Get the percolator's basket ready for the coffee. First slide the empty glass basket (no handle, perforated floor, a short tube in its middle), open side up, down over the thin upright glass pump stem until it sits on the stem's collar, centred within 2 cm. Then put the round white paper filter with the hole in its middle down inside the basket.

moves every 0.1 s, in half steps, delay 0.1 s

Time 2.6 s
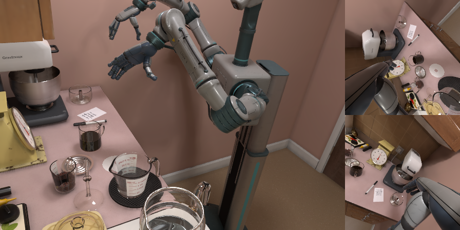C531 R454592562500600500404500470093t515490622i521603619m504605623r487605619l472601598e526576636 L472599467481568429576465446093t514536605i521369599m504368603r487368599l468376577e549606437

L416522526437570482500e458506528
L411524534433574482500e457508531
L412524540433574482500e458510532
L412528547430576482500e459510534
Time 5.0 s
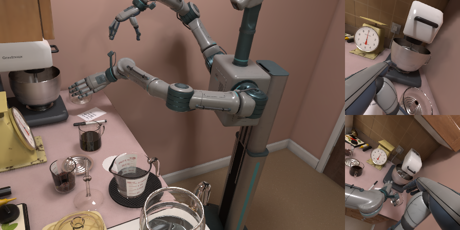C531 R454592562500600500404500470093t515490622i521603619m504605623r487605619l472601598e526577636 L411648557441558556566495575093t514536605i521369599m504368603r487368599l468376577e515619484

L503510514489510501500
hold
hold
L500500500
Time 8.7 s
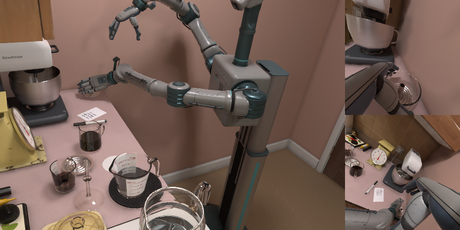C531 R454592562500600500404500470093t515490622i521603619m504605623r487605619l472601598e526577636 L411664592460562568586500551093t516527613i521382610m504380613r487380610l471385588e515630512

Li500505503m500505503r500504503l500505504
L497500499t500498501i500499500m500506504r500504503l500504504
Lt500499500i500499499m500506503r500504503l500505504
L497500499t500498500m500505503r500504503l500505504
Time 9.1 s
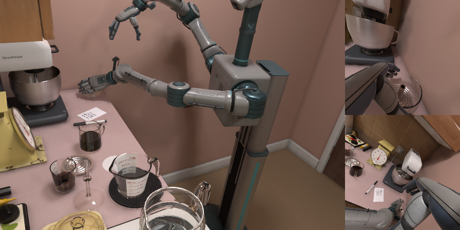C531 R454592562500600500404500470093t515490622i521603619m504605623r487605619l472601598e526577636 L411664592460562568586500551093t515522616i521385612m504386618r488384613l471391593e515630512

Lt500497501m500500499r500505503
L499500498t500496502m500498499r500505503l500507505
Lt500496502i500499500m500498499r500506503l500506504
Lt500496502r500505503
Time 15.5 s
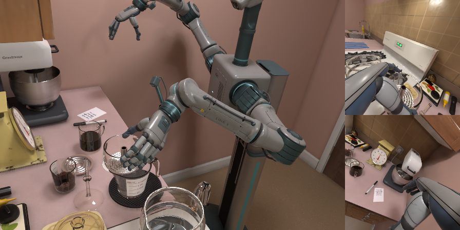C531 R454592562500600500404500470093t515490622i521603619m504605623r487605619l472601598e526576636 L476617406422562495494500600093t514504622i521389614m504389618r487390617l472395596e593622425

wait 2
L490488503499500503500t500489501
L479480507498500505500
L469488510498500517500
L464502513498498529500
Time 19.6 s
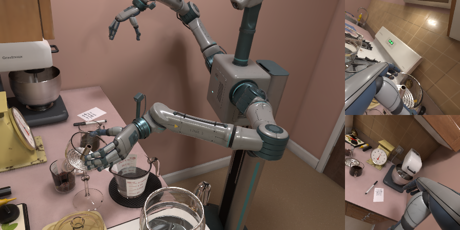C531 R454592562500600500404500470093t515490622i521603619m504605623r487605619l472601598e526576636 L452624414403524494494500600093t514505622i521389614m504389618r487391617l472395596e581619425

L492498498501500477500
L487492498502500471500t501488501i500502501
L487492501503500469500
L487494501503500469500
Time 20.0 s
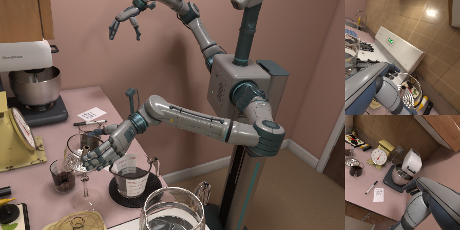C531 R454592562500600500404500470093t515490622i521603619m504605623r487605619l472601598e526576636 L450624413409541494493500600093t514504622i521389614m504389618r487391617l472395596e577616426

L487496501501500469500
L488498500502500471500
L494502501501500481500
L498504501501500493500
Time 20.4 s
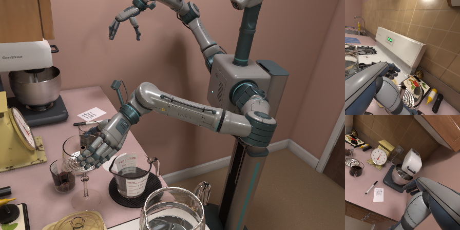C531 R454592562500600500404500470093t515490622i521603619m504605623r487605619l472601598e526576636 L447625413420560495493500600093t515504622i521389614m504389618r487391617l472395596e570611428

L502504499
hold
Lt499489501
hold
L500502500
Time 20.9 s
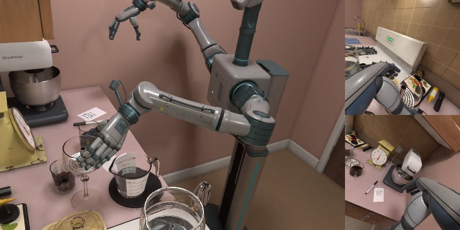C531 R454592562500600500404500470093t515490622i521603619m504605623r487605619l472601598e526576636 L447626413421561495494500600093t515504622i521389614m504389618r487391617l472395596e569610428

L500514500
L502528499
L503538501
L501544502
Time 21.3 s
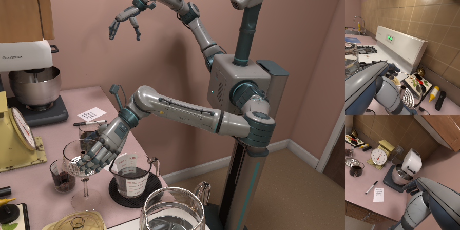C531 R454592562500600500404500470093t515490622i521603619m504605623r487605619l472601598e526576636 L447630413421561495493500600093t515504622i521389614m504389618r487391617l472395596e569611428

L501544502
L500538500
L502528499
L501518502
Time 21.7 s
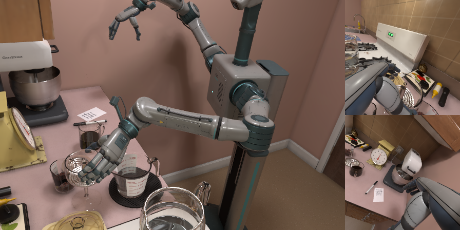C531 R454592562500600500404500470093t515490622i521603619m504605623r487605619l472601598e526576636 L447639413421561495493500600093t514504622i521389614m504389618r487391617l472395596e570613427

L501508502
hold
Lr500505502
hold
Lt499491502m500503501r500504501
Lt500497500i500501500m500501500r500502501
L499502503t500501499i500499499m500499499r500499499l500499499
Lt499503498i500497498m500497498r500497498l500497498
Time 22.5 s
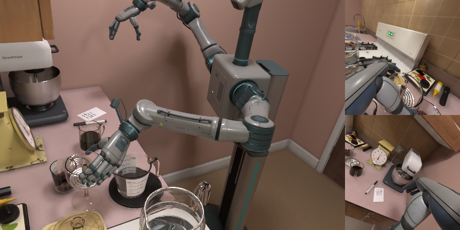C531 R454592562500600500404500470093t515490622i521603619m504605623r487605619l472601598e526576636 L448640413421561495494500600093t515505622i522388614m504389618r488391617l472395596e570614427

L498502505t501505498i500495497m500495497r500494496l500495496
L498500505t502515496i500488491m500489492r500487491l499488489
L500498504t500518493m500492495r500489493
L509486504t498515494i500495496r500493495l499493493
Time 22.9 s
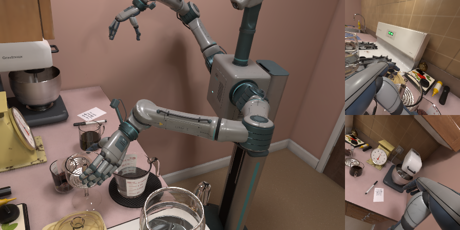C531 R454592562500600500404500470093t515490622i521603619m504605623r487605619l472601598e526576636 L447641414421561495493500600093t516511620i522383610m504383615r488384613l472389591e569614427

L517472502t497509495i499502502l500498498
L531450501t499506497
L542436506499502498500i500502502
L540436519500506491500
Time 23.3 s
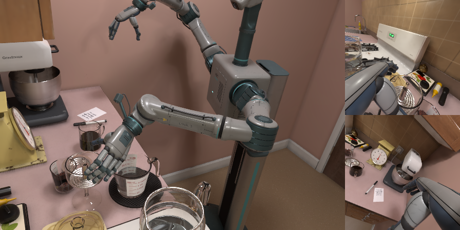C531 R454592562500600500404500470093t515490622i521603619m504605623r487605619l472601598e526576636 L451635415421561495493500600093t515524615i521379607m504378612r487377608l470382585e573613427

L533448534499510482500t501501498
L517474548499512473500
L502498554496514468500e474480507
L498508554498516467500t500500499
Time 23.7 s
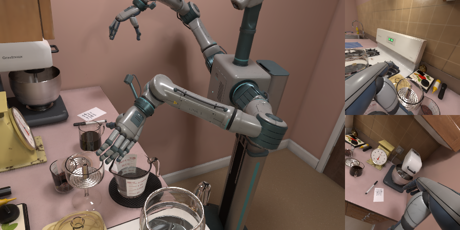C531 R455592562500600500404500470093t515490622i521603619m504605623r487605619l472601598e526576636 L459624422429570499500501600093t515528612i522379608m504378612r487377608l470382585e576610427

L499514556498516467500
L500512557498516467500
L499512556498516467500
L499514556498516467500
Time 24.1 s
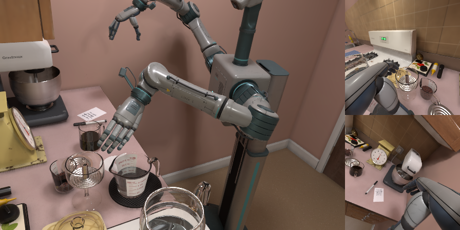C531 R454592562500600500404500470093t515490622i521603619m504605623r487605619l472601598e526576636 L460627434449586504512502599093t515528611i522379608m504378612r487377608l470382585e569605429

L498516558498516467500
L499520556497516470500
L499528556497516470500
L499542556498516467500
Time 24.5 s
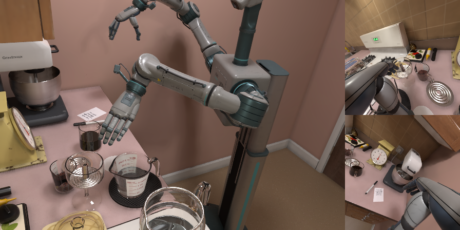C531 R454592562500600500404500470093t515490622i521603619m504605623r487605619l472601598e526576636 L461632447472596507525501597093t515528611i522379608m504378612r487377608l470382585e561598434

L497558557498516467500
L498568545498512476500
L499574535498510480500
L500558521500506488500
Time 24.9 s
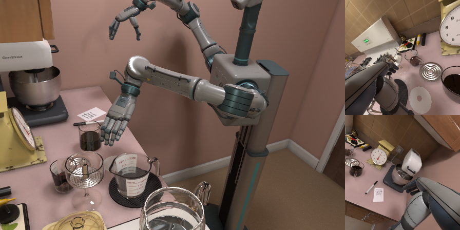C531 R454592563500600500404500470093t515490622i521603619m504605623r487605619l472601598e526576636 L461644459495600506535496594093t515528611i522379608m504378612r487377608l470382585e552596440

L501540513501504493500e487518501
L501520506
hold
hold
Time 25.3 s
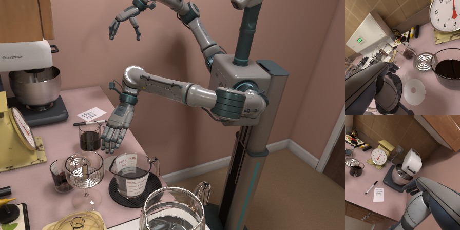C531 R454592562500600500404500470093t515490622i521603619m504605623r487605619l472601598e526576636 L462653462502600506538494592093t515528611i522379608m504378612r487377608l470382585e548599441

hold
Lt500500501i499500501
Lt500497504i498504504m499511504r500506503l500501501
Lt501493508i496510508m499546505r499530509l501515512
Lt501486509i495515509m501573489r501571497l504548518
Lt500486507i496514507m502570477r503581474l508573501
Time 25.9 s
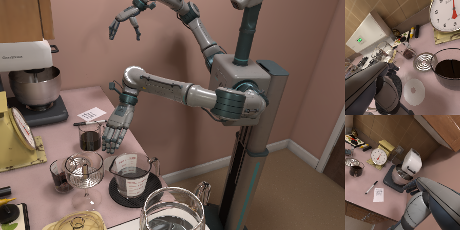C531 R454592562500600500404500470093t515490622i521603619m504605623r487605619l472601598e526576636 L461653462502600506538494592093t515525615i520383611m503391616r487385612l471385588e548599441

Lt501490503m504542474r504561462l510569477
Lr503527470l507542469
Lt500498500m500506492l504514482
Lt499499499m500504494r501502495l502502495
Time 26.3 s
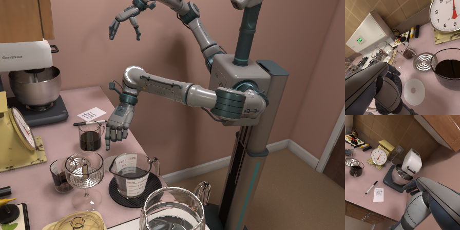C531 R454592562500600500404500470093t515490622i521603619m504605623r487605619l472601598e526576636 L462653462502600506538494592068t517511622i516396618m506460593r490467583l479464580e548599441

L499506498t498488500i499510503l502501496
L497518495t499488500i500511503
L493534492t500488500
L490552490t500489500i500508502
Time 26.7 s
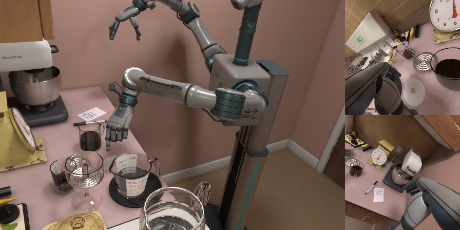C531 R454592563500600500404500470093t515490622i521603619m504605623r487605619l472601598e526576636 L461655462502600506538494592053t515502622i515403621m506464587r492468579l481467572e548600441

L490558490t500489500i500506501
L493554492t500490500i500506501
L498540497t500493500i500509501
L499524498t500494500i500511501
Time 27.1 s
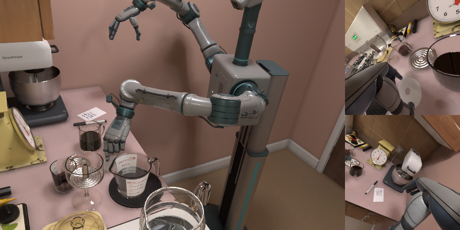C531 R454592562500600500404500470093t515490622i521603619m504605623r487605619l472601598e526576636 L459667460502600506538494592037t515490622i515412622m506464587r492469578l481468571e546604440

L500514500
Lt500496500
Lt500504500i500503500m500500499r500500499l501500499
Lt500504500i500499500m501500500l501500500
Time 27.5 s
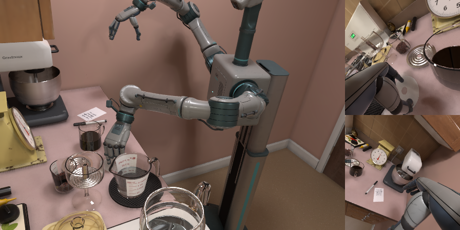C531 R454592562500600500404500470093t515490622i521603619m504605623r487605619l472601598e526576636 L459670460502600506538494592025t515484622i516422623m506464587r492469578l481468571e545606440

Lt500499500i499500500m501500500
Lm500500501
L500504500m499500500
L500508500t500498500i500498500
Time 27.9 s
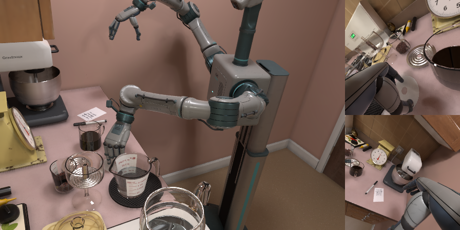C531 R454592562500600500404500470093t515490622i521603619m504605623r487605619l472601598e526576636 L459670460502600506538494592026t515484622i515422623m507464587r492468578l482468571e545606440

L500510500
L500512500t500499499i501496500
L500512500t500491498i500504500m501501497r500501497l501500498
L500510500t500499500i500499500m501500500r499500500l501500500
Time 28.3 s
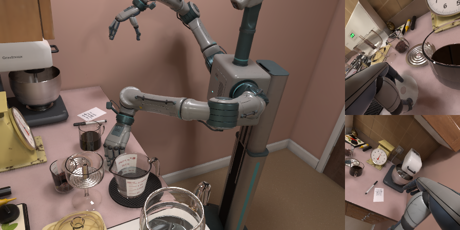C531 R454592562500600500404500470093t515490622i521603619m504605623r487605619l472601598e526576636 L459672460502600506538494592025t515482622i515421623m506464587r492468578l482468571e545607440

L500510500
L500500500i500498500r500500501l500500501
Lt500502500m499500501
hold
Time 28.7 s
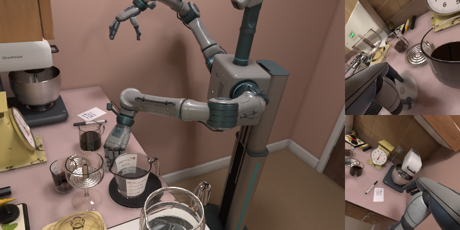C531 R455592563500600500404500470093t515490622i521603619m504605623r487605619l472601598e526576636 L459673460502600506538494592023t515481622i515421623m507464587r491469578l482468570e545607440

hold
Lt500494499m500500499r500500499
Lt501487498i501507500m501501496r500501496l501500497
Lt501481495i501515499m501502496l502501496
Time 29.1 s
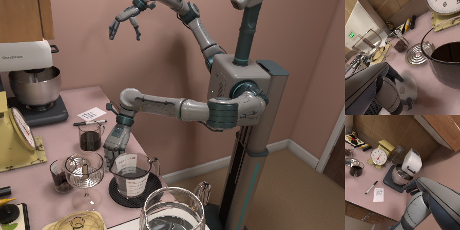C531 R454592562500600500404500470093t515490622i521603619m504605623r487605619l472601598e526576636 L459673460502600506538494592023t515481622i515421623m506464587r492469578l481468571e545607440

L500502500499500498500t500505501i500495500m500500499r500500499l501500499
Lt499507502i499501500m500499503r500499502l500499502
L508502507t499514503i499492500l500499502
L517502514m500499502l500499502
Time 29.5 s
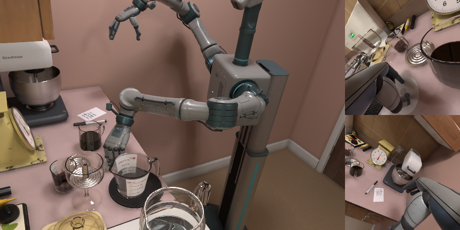C531 R454592562500600500404500470093t515490622i521603619m504605623r487605619l472601598e526576636 L459673460503600505538494592016t515475621i515424623m506464585r492469576l482468568e544607440

L526502522i500497499
L535502531t500502500
L542502534
L542502534i500501500
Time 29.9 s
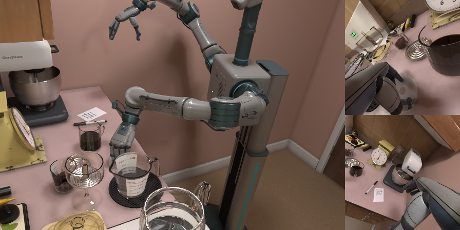C531 R454592562500600500404500470093t515490622i521603619m504605623r487605619l472601598e526576636 L465673464502600505538494592024t515481622i515421623m507464587r492468578l482468570e546606439

L539502533
L539502533i500502500
L539502533i500503500
L540502535
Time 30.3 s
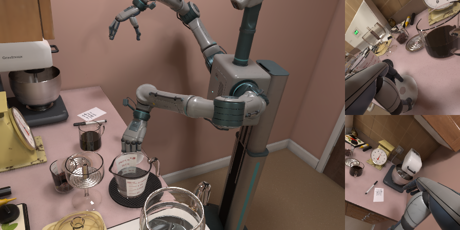C531 R454592562500600500404500470093t515490622i521603619m504605623r487605619l472601598e526576636 L474673471502600505538495592025t515482622i515420623m507464587r492468578l482468570e549604438

L534502529
L524502519i500503500
L512502509
hold
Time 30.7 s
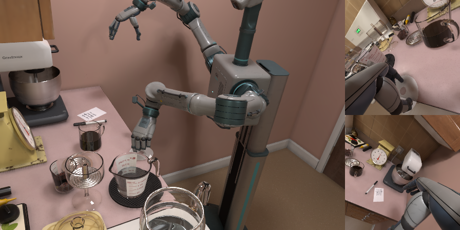C531 R454592563500600500404500470093t515490622i521603619m504605623r487605619l472601598e526576636 L481674477502600505538495592024t515482622i515422623m507464587r492468578l482468570e550603438

L501502502
hold
hold
L505488504498502501500t500499500i500504501
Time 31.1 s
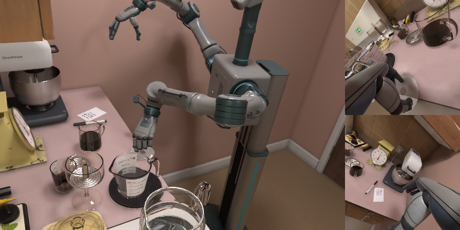C531 R454592562500600500404500470093t515490622i521603619m504605623r487605619l472601598e526576636 L482674478503600505538494592024t515482622i515423623m507464587r492468578l482468570e550603438

L510474510495502503500t500496500i500506501
L518472520486504508500i500504500
L525480532476506514500t500496500i500504500
L527486536472506516500t500496500
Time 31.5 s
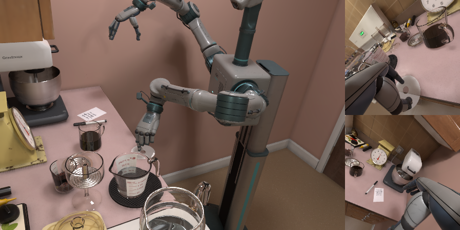C531 R454592562500600500404500470093t515490622i521603619m504605623r487605619l472601598e526576636 L485669480499600500540501592019t515479622i515428623m506464587r492468578l482468570e550599439

L526490534470506517500t500498499i500505499
L525496528470508517500t500497500i500501500
L523500524470508517500
L519504522470508517500
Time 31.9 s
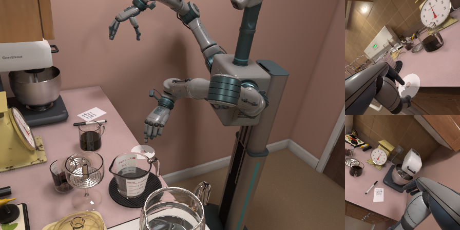C531 R454592562500600500404500470093t515490622i521603619m504605623r487605619l472601598e526576636 L490667486486597478543526587013t515476622i515432623m506463587r492468578l482468570e544591449

L515508519469508515500i500499500
L511510516469506515500
L511512515470506517500
L510514513470508517500
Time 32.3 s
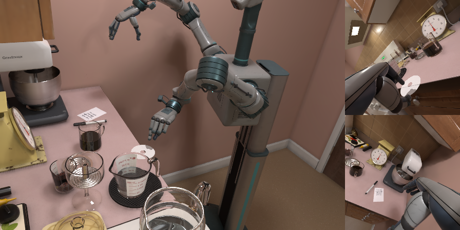C531 R454592562500600500404500470093t515490622i521603619m504605623r487605619l472601598e526576636 L493668489472586458542551575013t515475622i515430623m506463587r492468578l482468570e535584466

L510516510470508517500
L509518509470506517500
L506518506470506517500
L497520495472506516500
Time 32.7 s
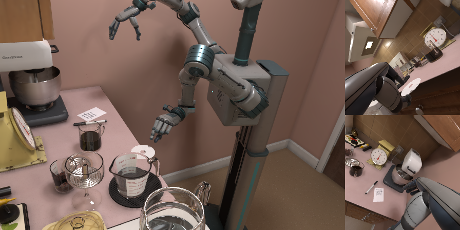C531 R454592562500600500404500470093t515490622i521603619m504605623r487605619l472601598e526576636 L495671491459570442538571559013t515475622i515430623m506463587r492468578l482468570e527584487

L490522483476504514500e481530572
L483518473486502508500e488522536
L479512471e494510497
L484508475499500498500e496504481
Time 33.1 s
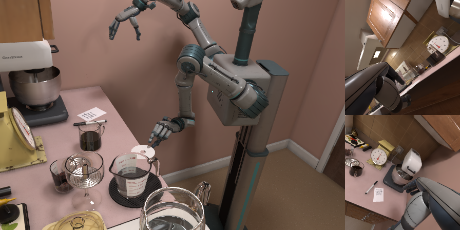C531 R454592563500600500404500470093t515490622i521603619m504605623r487605619l472601598e526576636 L492675488450555433532584544013t515475622i515430623m506463587r492468578l482468570e523590503

L489506484
L493502492
L499500498
hold
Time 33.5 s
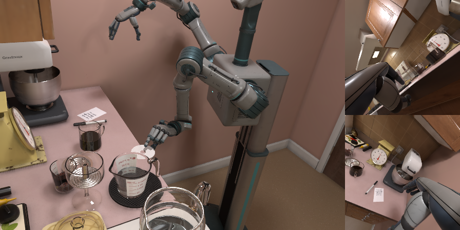C531 R454592562500600500404500470093t515490622i521603619m504605623r487605619l472601598e526576636 L489676484451555432533584544013t515475622i515430623m506463587r492468578l482468570e522591500

hold
Lt501493500i502500500
Lt501489499i503508499
Lt501489499
Lt501488498i502508499
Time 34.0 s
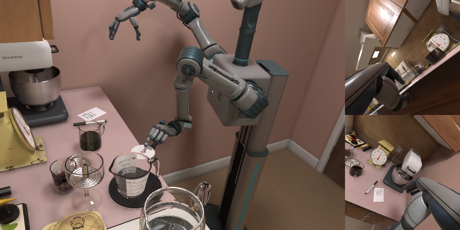C531 R454592562500600500404500470093t515490622i521603619m504605623r487605619l472601598e526576636 L490676484451555433533584544007t516470622i517431623m506463587r492468578l482468570e522591500

Lt502488498i502508499
Lt502489498i502508498
Li501508498
Li501506498
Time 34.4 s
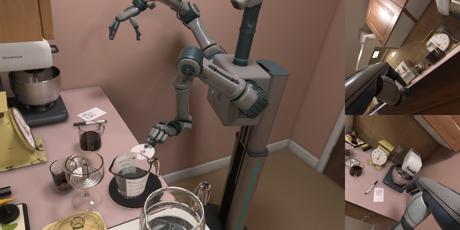C531 R454592562500600500404500470093t515490622i521603619m504605623r487605619l472601598e526576636 L490676484451555433533584544000t518457620i520442622m506463587r492468578l482468570e522591500

Li501508498
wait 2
Li500504499
L500498500i500503499
L499484498i500502499
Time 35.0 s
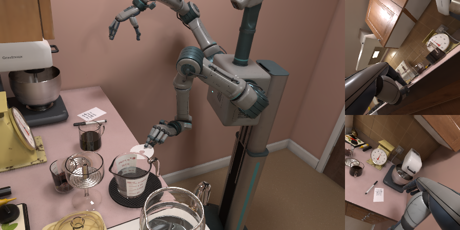C531 R454592562500600500404500470093t515490622i521603619m504605623r487605619l472601598e526576636 L490676484451555433533584544000t519458621i521444621m506463587r492468578l482468570e522591500

L498464497
L493442492i499505498
L489426484502500499500i499508497
L478424469503498501500
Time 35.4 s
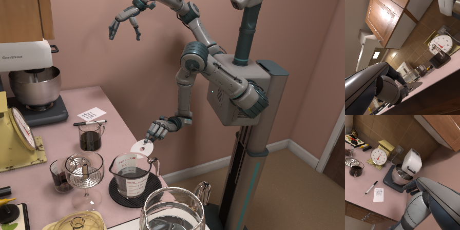C531 R454592562500600500404500470093t515490622i521603619m504605623r487605619l472601598e526576636 L489668483451555432533584544000t519457621i522443621m506463587r492468578l482468570e526584497

L470426455503496501500
L465428449504496500500e560456427
L464428447504496500500e563466428
L464428447503496501500e562474435
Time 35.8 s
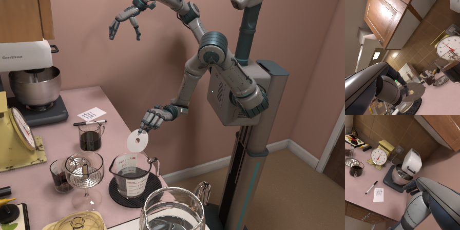C531 R454592562500600500404500470093t515490622i521603619m504605623r487605619l472601598e526576636 L483652474453557433532582547000t519457621i521444621m506463587r492468578l482468570e539571483

L464426447503496501500
L462426448503496501500
L464430447503496501500
L463428445504496500500
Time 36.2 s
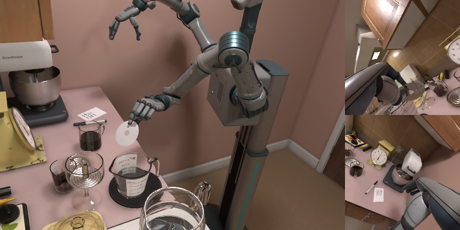C531 R454592562500600500404500470093t515490622i521603619m504605623r487605619l472601598e526576636 L475636463455559433531581551000t519457621i521444621m506463587r492468578l482468570e552567470

L463432445504496500500
L461436439504496500500
L461446435504496500500
L459460427504494500500e506520465
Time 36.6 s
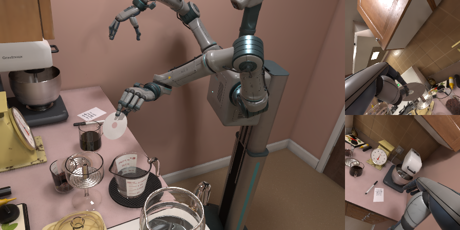C531 R454592562500600500404500470093t515490622i521603619m504605623r487605619l472601598e526576636 L466620450458562434529579555000t519457621i521444621m506463587r492468578l482468570e561567461

L458474420504494500500e497526465
L459492415504494500500e490530469
L462508416504494500500
L468518422504496500500
